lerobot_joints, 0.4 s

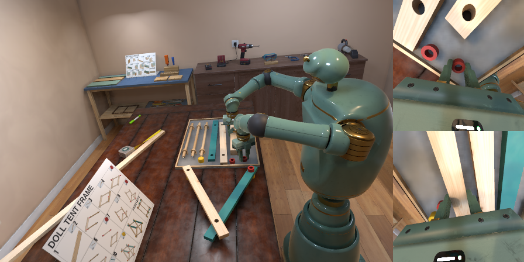R joints 101 59 -107 103 -118 92 -73, 469 -323 41, 0 0 -100, 100 -1 0, 37. L joints 107 -11 -117 80 -94 75 3, 418 -99 22, 0 0 -100, -86 -50 0, 28. Torso joints 339. Base. Camera 451 1037 825, 15 -87 -48, -99 -11 -12
{"right_j1.pos": 101.5, "right_j2.pos": 59.4, "right_j3.pos": -106.7, "right_j4.pos": 103.5, "right_j5.pos": -118.0, "right_j6.pos": 91.8, "right_j7.pos": -73.1, "right_grip.pos": 33, "left_j1.pos": 107.5, "left_j2.pos": -10.6, "left_j3.pos": -117.4, "left_j4.pos": 79.9, "left_j5.pos": -93.9, "left_j6.pos": 75.0, "left_j7.pos": 3.0, "left_grip.pos": 25, "t1.pos": 338.7, "forward.pos": 0.0, "left.pos": 0.0, "turn_left.pos": 0.0}

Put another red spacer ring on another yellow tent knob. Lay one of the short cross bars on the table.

{"right_j1.pos": 104.5, "right_j2.pos": 59.8, "right_j3.pos": -106.2, "right_j4.pos": 104.2, "right_j5.pos": -117.4, "right_j6.pos": 95.3, "right_j7.pos": -74.3, "right_grip.pos": 1, "left_j1.pos": 110.2, "left_j2.pos": -9.5, "left_j3.pos": -115.9, "left_j4.pos": 81.5, "left_j5.pos": -92.8, "left_j6.pos": 76.7, "left_j7.pos": 2.3, "left_grip.pos": 1, "t1.pos": 338.8, "forward.pos": 0.0, "left.pos": 0.2, "turn_left.pos": 0.0}
